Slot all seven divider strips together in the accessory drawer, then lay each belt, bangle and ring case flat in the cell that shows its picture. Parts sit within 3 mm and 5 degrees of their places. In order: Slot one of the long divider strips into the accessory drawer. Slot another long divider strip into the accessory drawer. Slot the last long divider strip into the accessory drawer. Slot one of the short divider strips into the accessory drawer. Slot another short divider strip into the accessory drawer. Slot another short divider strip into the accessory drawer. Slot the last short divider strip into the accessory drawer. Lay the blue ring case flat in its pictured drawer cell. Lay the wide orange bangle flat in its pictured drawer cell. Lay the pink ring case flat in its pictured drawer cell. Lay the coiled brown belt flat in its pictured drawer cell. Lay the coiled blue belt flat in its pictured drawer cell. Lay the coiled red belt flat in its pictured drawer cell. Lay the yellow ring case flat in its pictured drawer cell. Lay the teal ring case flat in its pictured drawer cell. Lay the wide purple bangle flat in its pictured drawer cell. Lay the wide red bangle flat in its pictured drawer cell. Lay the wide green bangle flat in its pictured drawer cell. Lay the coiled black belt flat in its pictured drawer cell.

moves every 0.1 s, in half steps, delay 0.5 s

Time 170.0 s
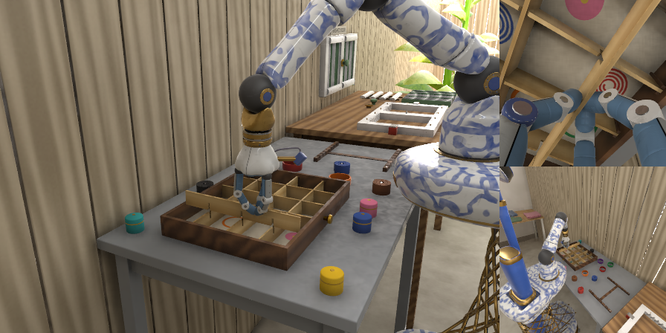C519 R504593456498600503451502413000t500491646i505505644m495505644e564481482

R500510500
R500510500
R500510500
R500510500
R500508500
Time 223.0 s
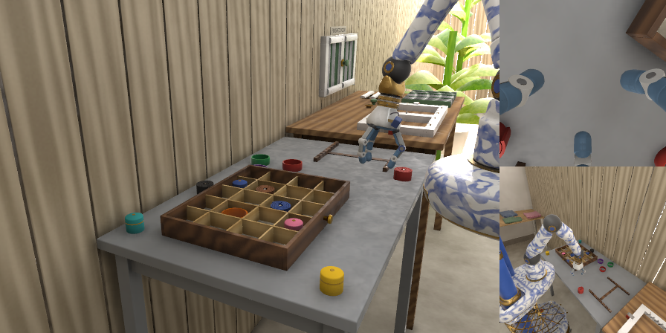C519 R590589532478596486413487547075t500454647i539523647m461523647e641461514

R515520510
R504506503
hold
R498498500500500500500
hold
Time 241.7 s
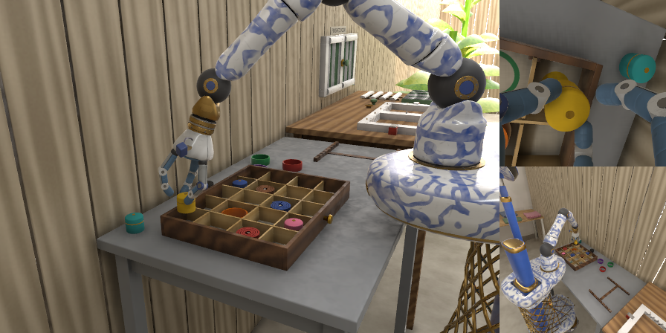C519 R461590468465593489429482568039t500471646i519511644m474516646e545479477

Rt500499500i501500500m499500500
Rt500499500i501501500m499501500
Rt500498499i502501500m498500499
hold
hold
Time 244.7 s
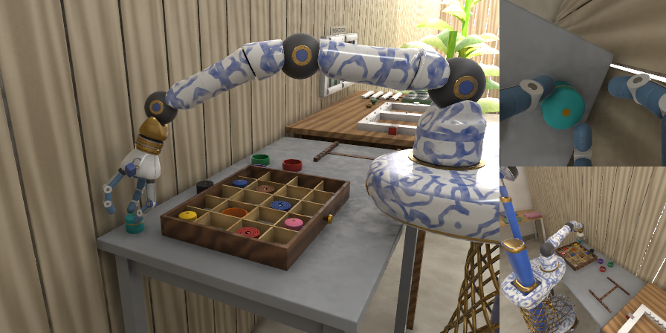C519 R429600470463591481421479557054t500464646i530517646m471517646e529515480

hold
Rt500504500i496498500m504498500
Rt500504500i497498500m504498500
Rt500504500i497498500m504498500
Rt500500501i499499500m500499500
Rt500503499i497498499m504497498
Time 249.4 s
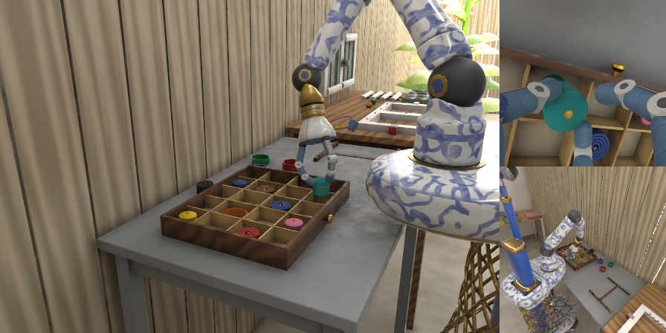C519 R545588489513591462435479427038t500470646i519510644m474515646e585465521

Rt500502499m501498499
R500502500t500499500m499500500
R500500500t500498500i501501500m499500500
Rt500498500i502501500m499501500
hold
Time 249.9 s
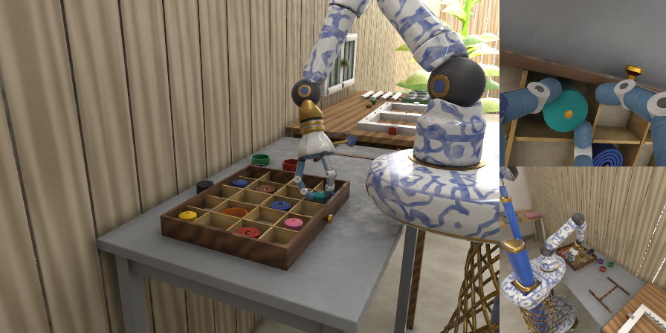C519 R545598488513591461434478428038t500470646i519510644m474515646e578472526

Rt500499500i502501500
Ri502501500
Ri505503502
Ri506504502
Ri506504502
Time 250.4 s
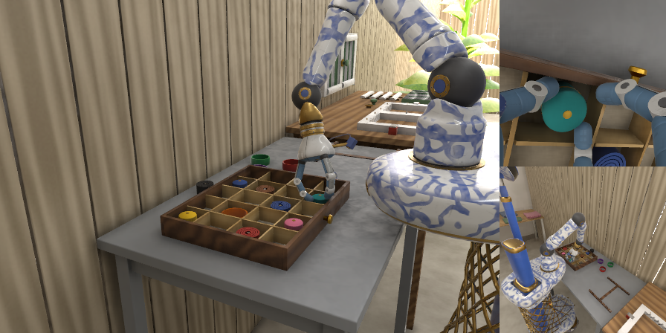C519 R545599488512591461434479428042t500468647i520511644m472517646e577472526

R500496500
R500480500
R497462506500502500500t500503500i499499501m502498500
R488460533504506501500t500508500i494496501m507495500
R474468561508510501500t500512500i491495501m510494500
R462482586510516503500t500512500i490494500m510494500
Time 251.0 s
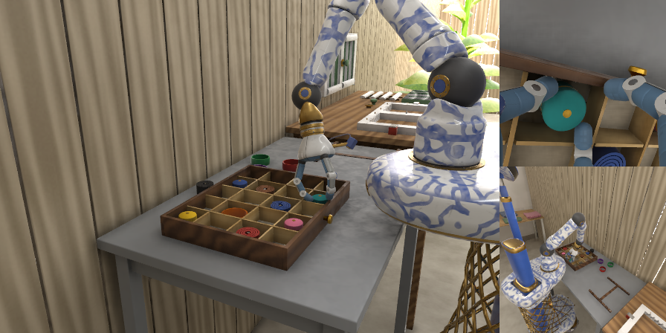C519 R545598488512591461434479428049t500467646i527516646m472517646e578472525

R457492599514520504500t500503499i495498498m504498498
R454498607516522502500t500501500i498499500m501499500
R454500607518524502500t500501500i499499500m501499500
R454500607520526503500t500505499i495497499m505497499
R454500607522526503500t500501500i499499500m501500500
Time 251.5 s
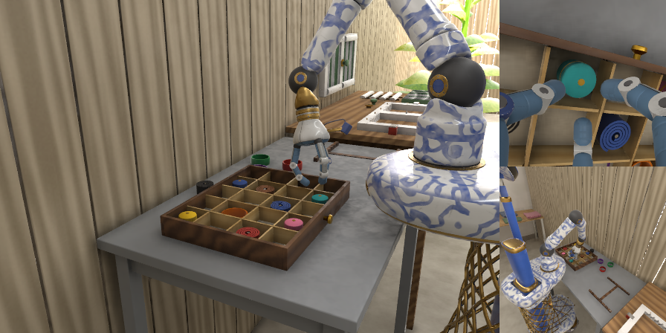C519 R540590500508593465429481433030t500478647i520512647m480512647e584467523

R452500605520526501500t500501500i498499500m501499500
R452500607520526501500t500503499i495497498m504498498
R452502607520524499500t500500501i499500500m500499500
R454504605518522498500t500503499i495497498m504497498
R458512591516518498500t500499501i503502502m498501502
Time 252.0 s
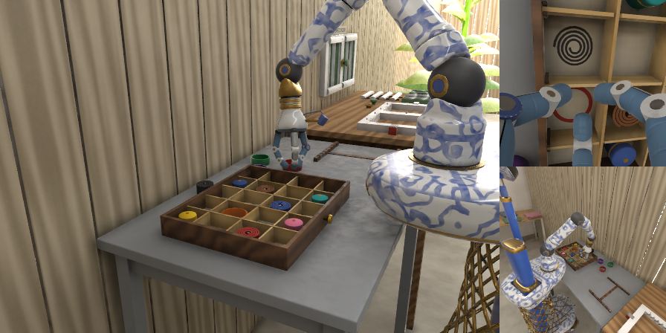C519 R528590527501597477416488446022t500481646i516509646m484509646e582469526

R464520576514514500500
R476530547510510499500
R486534528508506499500i502501500
R494522511504502501500
hold
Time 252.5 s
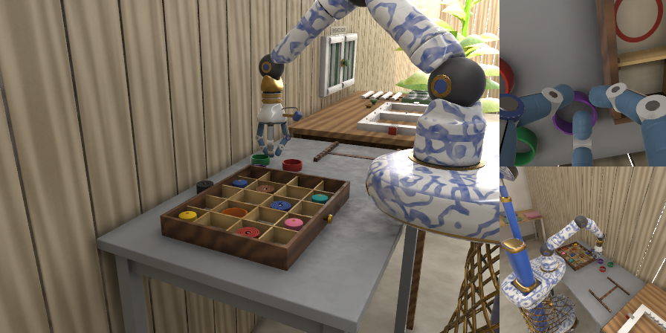C519 R516590556499600493406496465016t500483646i513507645m486508645e574477529

hold
hold
R498516500502502500500
R498534500
R500538500
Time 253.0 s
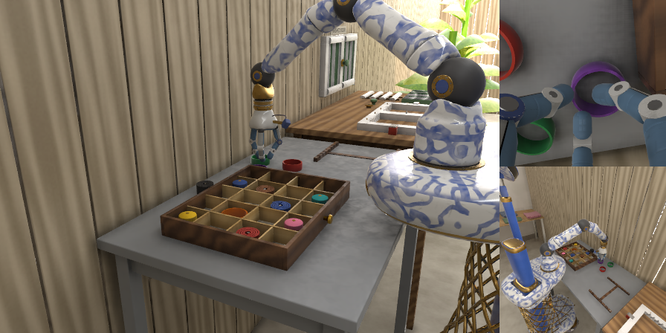C519 R511597566500600499404499471021t500482647i516509646m484509647e568486532

R500530500t500503500i498499500m503499500
R502518500502500502500t500505500i496498500m505498500
R502508500t500505500m505497500
R504504501t500499500i496498500m505497500
R504504503t500498500i496497500m505497500
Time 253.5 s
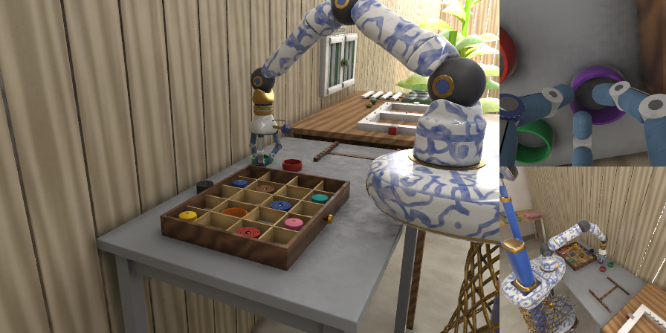C519 R511602566499600500404499472021t500482647i516509646m484509647e566488532

Rm505497500
Ri496497500m505496500
Ri496497500m505496500
Ri496497500
Ri495497500
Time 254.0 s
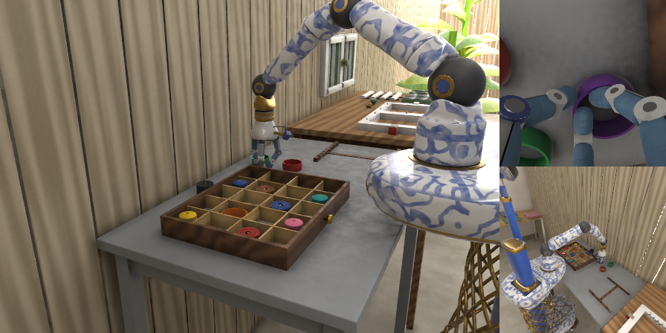C519 R512605566498600500404499472012t500485647i512508646m489507647e566490533

Rt500503499i496498498m505497497
Rt500508497i491496494m511495493
Rt500512495i487493491m516492490
Ri486493490m516492489
Rt500511495i486493491
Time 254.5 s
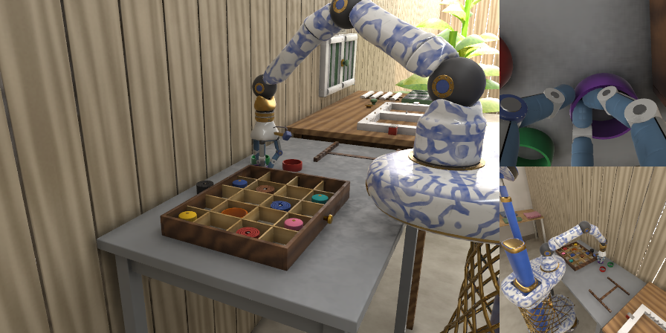C519 R512606566498600500404498472006t500483647i508504647m494503648e566490533

hold
hold
R500478498
R500452498
R501428494
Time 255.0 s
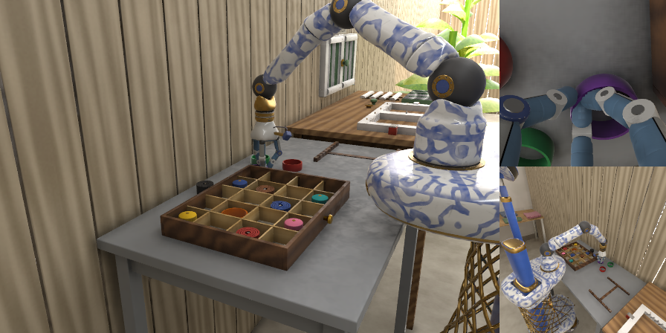C519 R512606566498600500404498472001t500486646i506503646m496502647e566490533

R498416482498502498500
R494430441501502494500
R491458398501504492500
R490482378501506492500
R489494373501506490500
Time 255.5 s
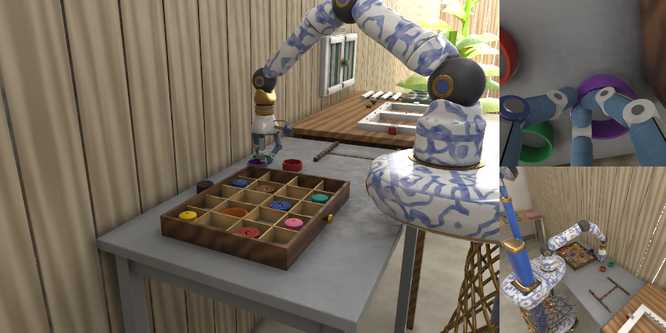C519 R512596565498600501404498472001t500487646i506503646m496502647e568484531

R489500371502506488500e475480444
R488500375501506490500
R489500373499506490500
R488500375499504490500
R489504386501504492500
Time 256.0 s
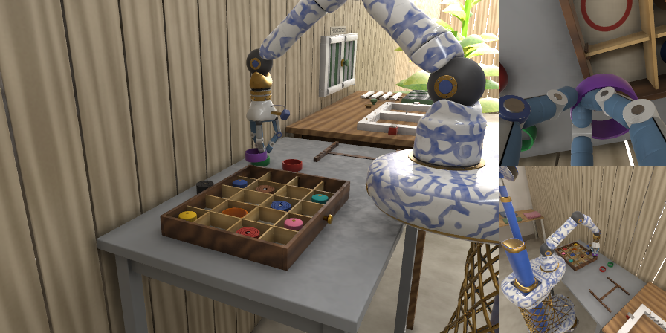C519 R510586543504600502403504476001t500487646i506503646m496502647e567473519

R491508402501504494500
R495514431499502496500
R496518453499502496500
R499512478
R499504494
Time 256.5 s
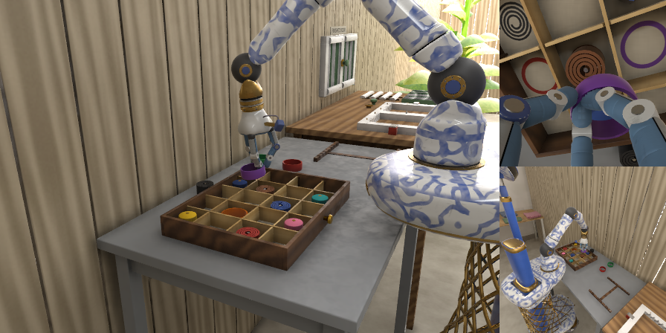C519 R507586508513599503403513480001t500487646i506503646m496502647e560469503

hold
hold
R500514500
R500530500
R498542500
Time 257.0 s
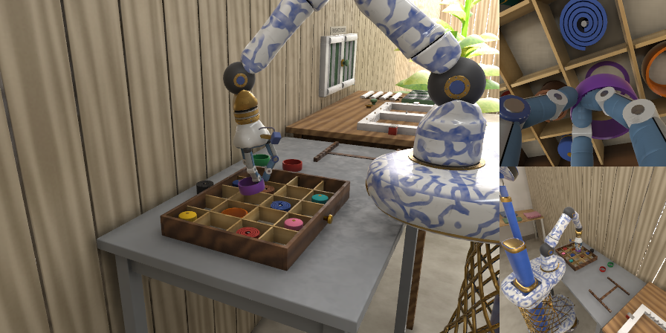C519 R506589494517599503403517483001t500487646i506503646m496502647e555471495

R498544500500500502500
R498538500
R500530500
R500520500
R500514500
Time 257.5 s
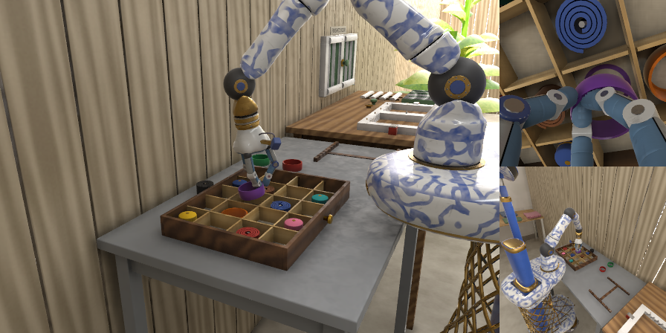C519 R506594494517599502403517482001t500487646i506503646m496502647e553473496

R500508500
R500506500t500510495m515492490
Rt500507496i492496494m509496493
Rt500501499i501502499m498502498
Rt500496500i508506500m490507499
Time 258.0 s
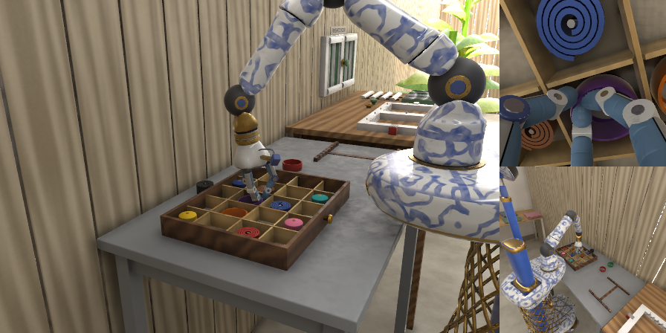C519 R506603494516599502403516483001t500487646i506503646m496502647e549478496

Ri509506501m489507501
Rt500496501m491505501
hold
Rt500499500
hold
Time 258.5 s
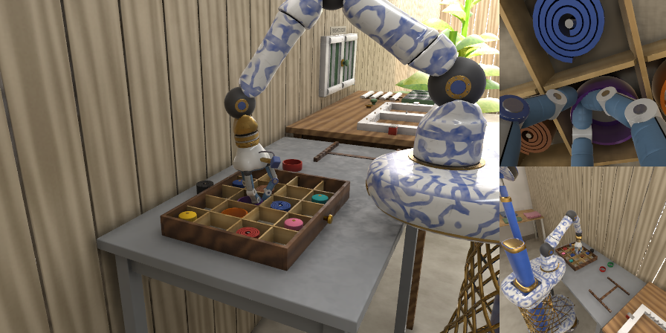C519 R506604494516599502403516483004t500486646i507504645m494503646e548479496

R500498500m498501501
R498498500i502500501
R496496499
R496494499
R498492500
Ri499500500
R500498500
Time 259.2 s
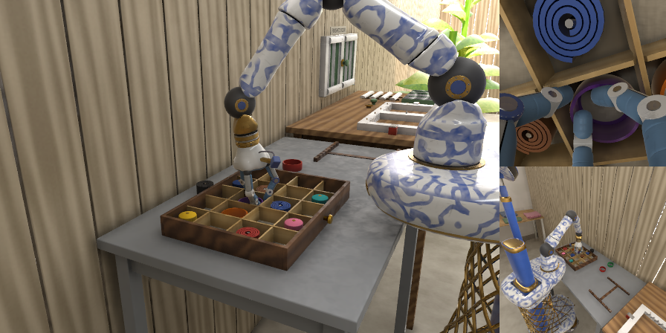C519 R506604494516599502403516483019t500482646i515509646m485509646e548479496

hold
hold
R500478500
R501458504i501500500
R511450524500508502500
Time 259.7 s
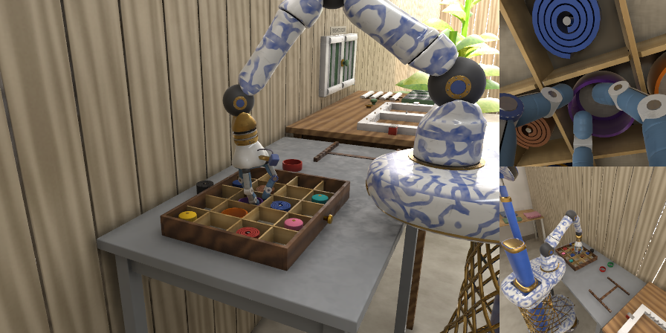C519 R505602494516599502403516483021t500482646i516509647m484509647e548479496

R521454551500520502500
R534470581499534504500
R543486603499544506500
R548496611499550506500
R548500611501554506500
R546500609503558506500
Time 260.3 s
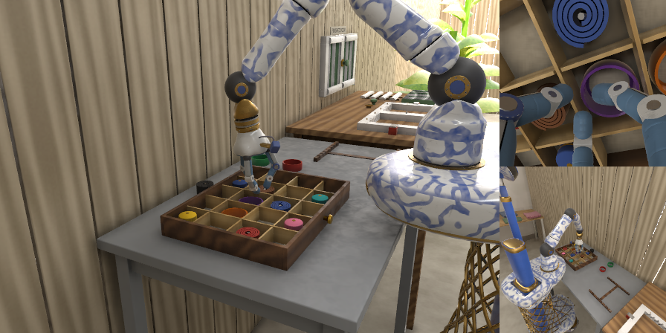C519 R506594498515599501402515487021t500482646i516509647m484509647e553474497

R548498611503560506500
R548498609505558507500
R546500609505558507500e533504541
R546500609505556507500
R546502609505552505500
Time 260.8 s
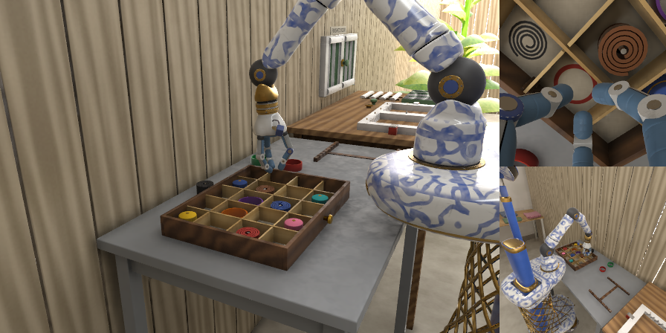C519 R519591529508600496407509537021t500482646i516509647m484509647e565469510

R542508596506542503500
R532516579506532503500
R523522555504524501500
R514526534504516501500
R504518513
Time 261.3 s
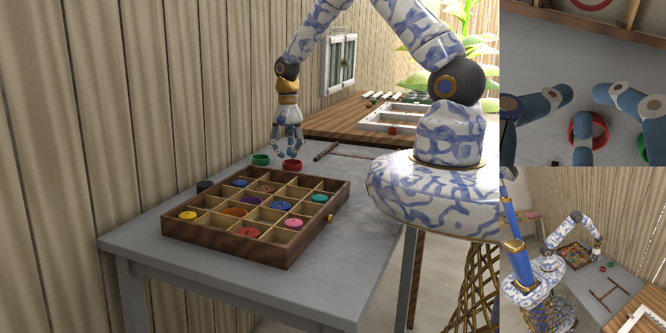C519 R532591559500600497439503579021t500482646i516509647m484509647e573471521

R502506502
hold
hold
R498518498
R500536500
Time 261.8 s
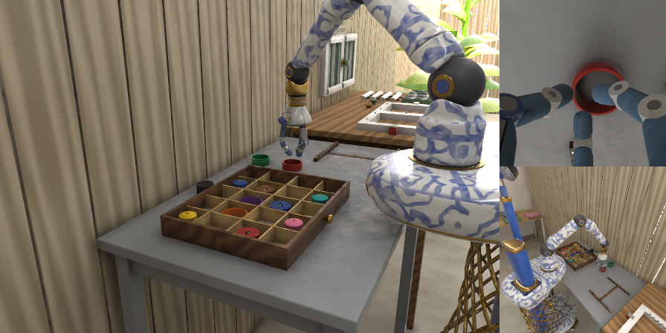C519 R537596573499600500456500590021t500482646i516509647m484509647e573476527

R500540500
R500532500t500502501i497498500m503498500
R500518498t500504501i495497500m505497500
R503508496t500505500i495497500
R503504496t500506499i494497499m505497499
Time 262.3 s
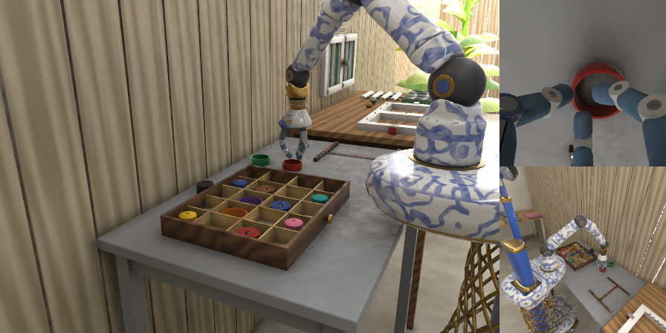C519 R537600572499600500456499590021t500482646i516509647m484509647e572478528

R503504496t500502499i494497499m505497499
Rm505497500
Ri496497500m504497500
Ri496497500m504497500
Ri499499499m501498499
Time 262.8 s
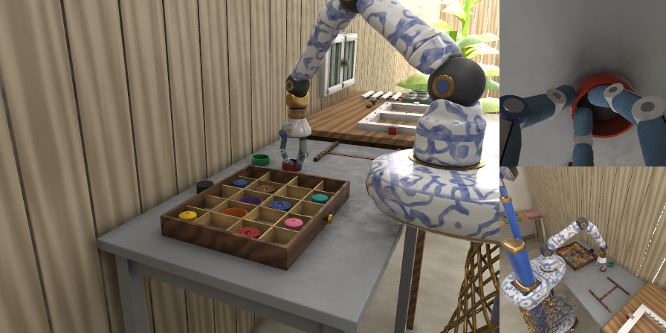C519 R538605572499600500456499590012t500485647i512507647m488507647e571481530

Rt500505498i494496496m506496496
Rt500509496i490494492m511493492
R500496500t500511495i487492491m514492491
R500480500
R500458500t500510495
R498434498498500500500
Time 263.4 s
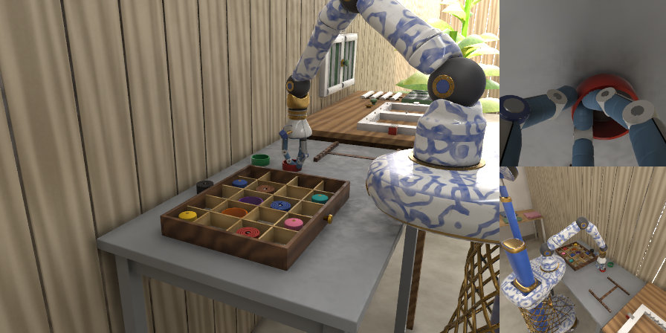C519 R538606572499600500456499590005t500486647i507504647m493504647e571481530

R495418489
R486428456496504497500
R473450418492506497500
R465476397489506494500
R464492390487508494500
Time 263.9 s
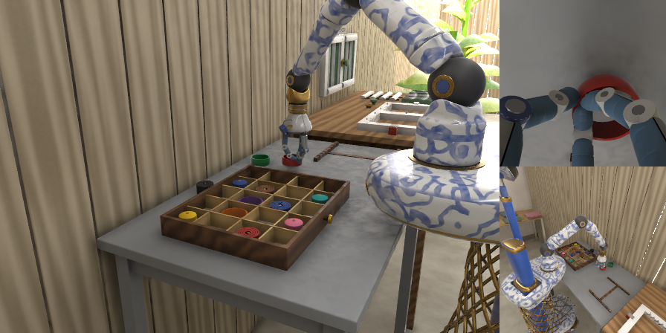C519 R538600572499600500456499590001t500488646i506503645m495503646e572478528

R464498388487508494500
R464500388487506494500
R467504401488506496500
R473508418492506497500
R482514439494504497500e487504492
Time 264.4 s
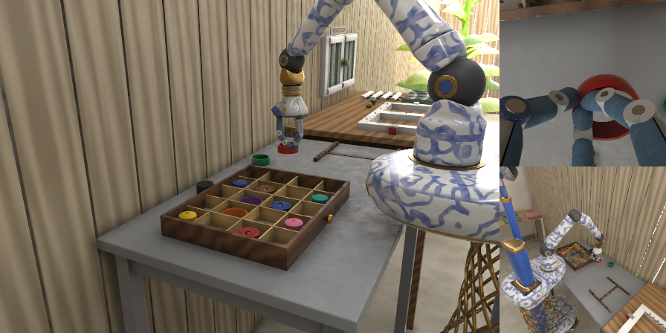C519 R532586553501600494459506591001t500488646i506503645m495503646e573467516

R487518460
R494514483
R499506494498500500500
R500500500
hold
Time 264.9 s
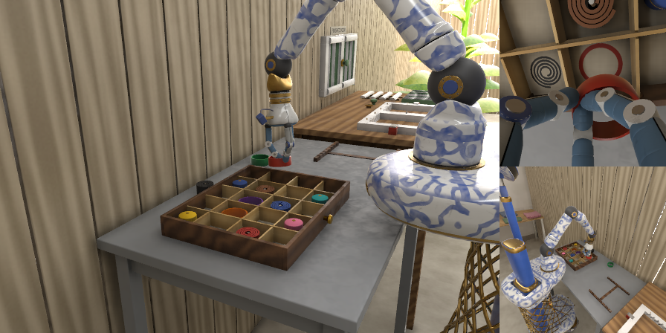C519 R523587525505599484465516592001t500488646i506503645m495503646e568466507

R500502500
R500514500500500502500
R500530502
R499542504
R499546504
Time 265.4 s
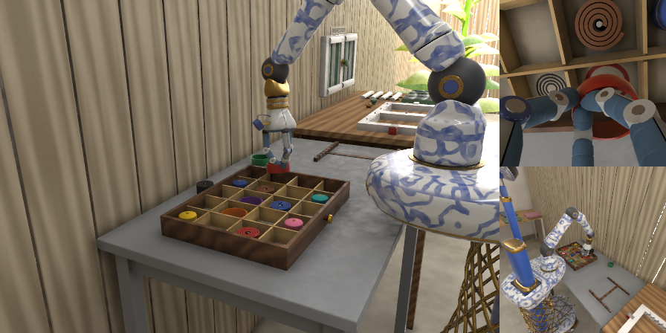C519 R522589523505598483466518592001t500488646i506503645m495503646e566466507

R500540502
R500530502
R500520502
R500512500
R500508500
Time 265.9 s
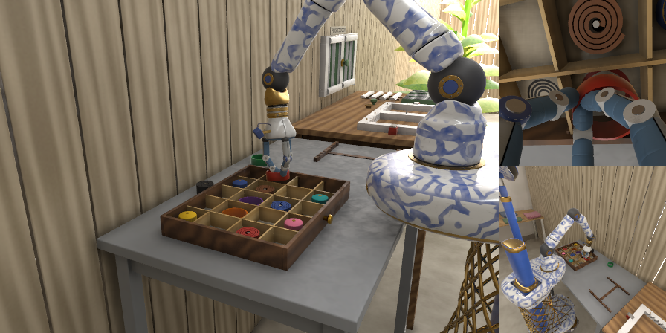C519 R522596523505598483466518592001t500488646i506503645m495503646e564470509

R500506500m512493492
Rt500506497i493496495m507496495
Rt500499499i502502499m497501499
Rt500495501i509506501m491505501
Rt500495500i509506501m490505501
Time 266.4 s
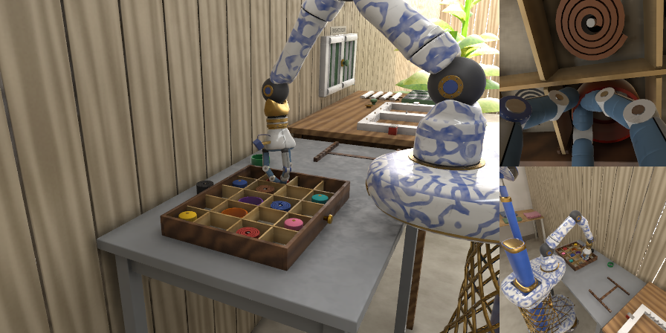C519 R522603523505598483466518592001t500488646i506503645m495503646e560474512

Rt500495501i509505502
Rt500498500i504502501
hold
Ri502500501m498501501
hold
